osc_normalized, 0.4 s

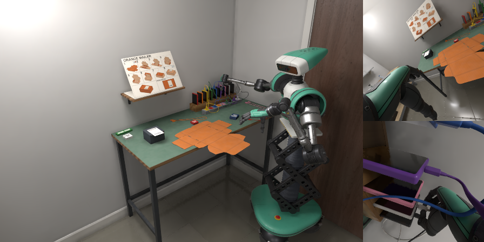R 373 -848 1029, -64 -63 -43, 69 -73 4, 1, tips 18 36 106, 19 58 107, 7 45 62, -10 43 56, -22 42 51. L 369 342 1129, 24 -13 -96, -84 46 -27, 96, tips 15 12 123, 21 -106 124, 4 -106 125, -13 -107 122, -28 -104 102. Base. Camera 659 1635 1763, 7 -91 -42, -100 -6 -4

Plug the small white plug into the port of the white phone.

[0.000, -0.002, -0.030, 0.000, 0.000, 0.000, 1.00, 0.013, 0.060, -0.044, 0.013, -0.041, -0.032, 0.000, 0.000, 0.007, 0.000, 0.000, 0.000, 0.000, 0.000, 0.000, 0.000, 0.000, 0.000, 0.000, 0.000, 0.000, -1.00, 0.000, 0.000, 0.000, 0.000, 0.000, 0.000, 0.000, 0.000, 0.000, 0.000, 0.000, 0.000, 0.000, 0.000, 0.000, 0.000, 0.000, 0.000]
